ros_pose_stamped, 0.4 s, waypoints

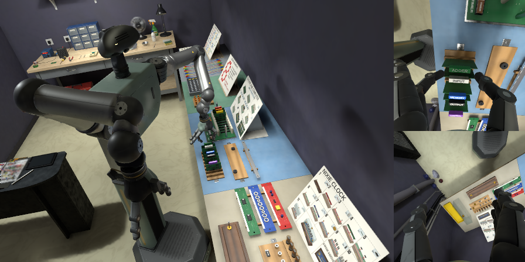R 429 -523 585, 0 0 -100, 0 100 0, 126, tips 0 -75 145, 23 74 147, 0 74 147, -23 74 147. L 258 341 122, 0 0 -100, 89 46 0, 59, tips 0 40 145, 23 -100 131, 0 -37 146, -23 -102 129. Base. Camera 789 -895 1188, -35 73 -59, 93 34 -13
right_pose: {position: {x: 0.4288, y: -0.5234, z: 0.5851}, orientation: {x: 0.000, y: -1.000, z: -0.001, w: 0.001}}
right_gripper: {position: 0.1261}
right_thumb: {thumb_x: 0.0000, thumb_y: -0.0753, thumb_z: 0.1451}
right_index: {index_x: 0.0230, index_y: 0.0736, index_z: 0.1467}
right_middle: {middle_x: 0.0000, middle_y: 0.0736, middle_z: 0.1467}
right_ring: {ring_x: -0.0230, ring_y: 0.0736, ring_z: 0.1467}
left_pose: {position: {x: 0.2580, y: 0.3411, z: 0.1219}, orientation: {x: 0.518, y: 0.855, z: -0.002, w: 0.001}}
left_gripper: {position: 0.0591}
left_thumb: {thumb_x: 0.0000, thumb_y: 0.0395, thumb_z: 0.1447}
left_index: {index_x: 0.0230, index_y: -0.1002, index_z: 0.1313}
left_middle: {middle_x: 0.0000, middle_y: -0.0372, middle_z: 0.1462}
left_ring: {ring_x: -0.0230, ring_y: -0.1025, ring_z: 0.1294}
base: {forward: 0.0000, left: 0.0000, turn_left: 0.000}

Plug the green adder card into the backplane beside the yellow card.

right_pose: {position: {x: 0.4292, y: -0.5233, z: 0.5849}, orientation: {x: 0.000, y: -1.000, z: -0.001, w: 0.001}}
left_pose: {position: {x: 0.2576, y: 0.3412, z: 0.1008}, orientation: {x: 0.518, y: 0.855, z: -0.002, w: 0.001}}
left_gripper: {position: 0.0434}
left_thumb: {thumb_x: 0.0000, thumb_y: 0.0302, thumb_z: 0.1436}
left_index: {index_x: 0.0230, index_y: -0.1019, index_z: 0.1297}
left_middle: {middle_x: 0.0000, middle_y: -0.0240, middle_z: 0.1441}
left_ring: {ring_x: -0.0230, ring_y: -0.1004, ring_z: 0.1305}
base: {forward: -0.0001, left: 0.0002, turn_left: 0.000}
